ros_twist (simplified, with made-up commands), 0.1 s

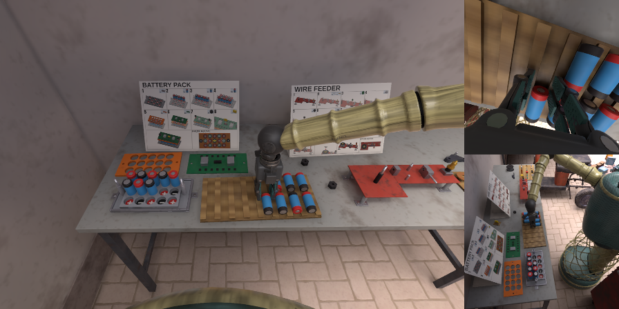R 621 4 35, -5 -2 -100, 26 -97 0, 36. Base. Camera 131 17 666, 71 16 -68, 21 -98 0

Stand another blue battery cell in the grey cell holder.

twist: {linear: {x: 0.001, y: -0.003, z: -0.003}, angular: {x: 0.00, y: 0.00, z: 0.00}}
gripper: {position: 0.020}
cmd_vel: {linear: {x: 0.000, y: 0.000}, angular: {z: 0.00}}
